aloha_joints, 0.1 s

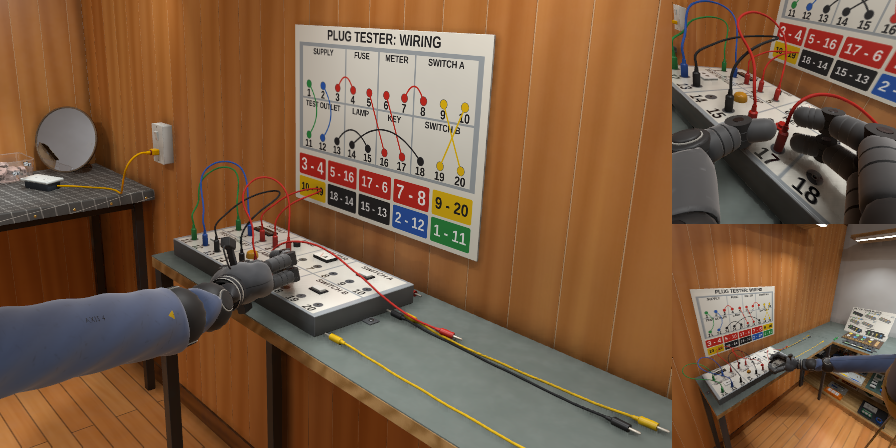R joints 8 29 -43 92 -2 9 103, 753 1 73, 71 70 -8, 70 -68 22, 15, tips 0 -19 158, 15 18 161, -15 18 160. Torso joints 929. Base. Camera 244 -1148 546, 47 83 -30, 87 -49 1
[0.138, 0.506, -0.756, 1.598, -0.037, 0.158, 1.798, 0.10, 0.000, -0.019, 0.158, 0.015, 0.018, 0.161, -0.015, 0.018, 0.160, 0.929, 0.000, 0.000, 0.000]

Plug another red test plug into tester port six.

[0.134, 0.511, -0.754, 1.605, -0.037, 0.157, 1.800, 0.09, 0.000, -0.019, 0.158, 0.015, 0.018, 0.161, -0.015, 0.017, 0.160, 0.929, 0.000, 0.000, 0.000]
